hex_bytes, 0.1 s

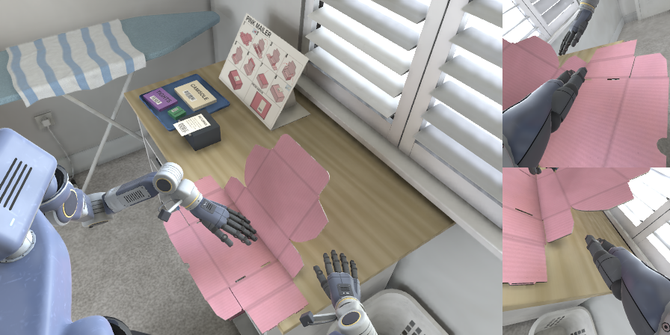R 205 1003 497, 1 96 28, 2 -28 96, 30, tips 56 103 74, 27 143 97, 5 154 102, -18 144 97, -40 123 85. L -100 975 646, 12 98 -16, -95 16 27, 29, tips 56 -104 74, 27 -143 96, 4 -153 102, -18 -145 98, -39 -122 86. Base. Camera 1773, -1 72 69, 100 1 0

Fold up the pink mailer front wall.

8CF73D7DA7FC80D7DCAEE8008008008008008008008008008008008008008008008047F17A879E7E77E0B16800800800800800800800800800800800800800800800800800800
